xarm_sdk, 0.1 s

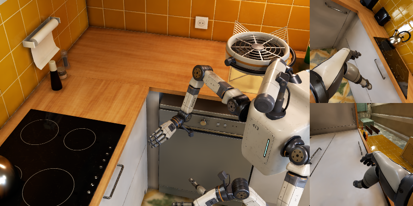R 362 -431 843, 78 -26 -57, 57 68 46, 69, tips 14 5 124, 21 89 126, 4 89 125, -13 89 122, -27 90 109. L 504 26 1035, 26 -91 -32, -87 -36 32, 96, tips 15 12 123, 21 -106 124, 4 -106 125, -13 -107 122, -28 -104 102. Camera 1048 718 2176, -40 -67 -62, -86 51 0
right.set_servo_cartesian([361.6, -431.2, 843.0, 141.1, 43.0, 111.4])
right.set_gripper_position(613)
right.move_thumb(14.5, 4.8, 124.3)
right.move_index(21.0, 89.2, 125.7)
right.move_middle(3.5, 88.7, 125.1)
right.move_ring(-12.7, 89.3, 122.1)
right.move_little(-26.9, 90.3, 108.8)
left.set_servo_cartesian([503.9, 25.8, 1034.6, 135.1, -62.9, -25.8])
left.set_gripper_position(850)
left.move_thumb(15.0, 12.0, 123.1)
left.move_index(21.1, -105.6, 124.2)
left.move_middle(4.0, -106.2, 125.3)
left.move_ring(-12.6, -106.9, 121.5)
left.move_little(-28.2, -104.4, 102.2)

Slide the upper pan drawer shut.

finish()
